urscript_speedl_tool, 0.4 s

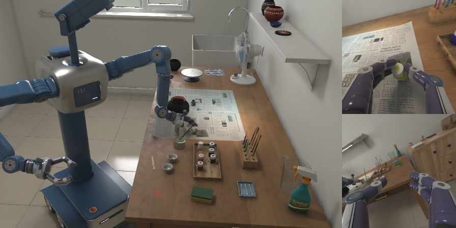R -407 854 998, 99 14 -3, -8 40 -91, 48, tips 0 -34 146, 12 31 147, -12 31 147. L 156 982 1561, 85 52 10, -4 25 -97, 18, tips 0 18 145, 12 -14 145, -12 -21 147. Camera 1028, 1 50 87, 100 -1 0

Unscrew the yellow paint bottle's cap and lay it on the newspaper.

speedl(in_tool([0.000, 0.000, 0.000, 0.00, 0.00, 0.00]), a=5) # right
rq_move(159) # right
set_thumb([0.000, 0.000, 0.000]) # right
set_index([0.000, 0.007, 0.001]) # right
set_middle([0.000, 0.007, 0.001]) # right
speedl(in_tool([0.000, 0.000, 0.000, 0.00, 0.00, 0.00]), a=5) # left
rq_move(252) # left
set_thumb([0.000, -0.014, -0.004]) # left
set_index([0.000, 0.010, -0.003]) # left
set_middle([0.000, 0.011, -0.003]) # left
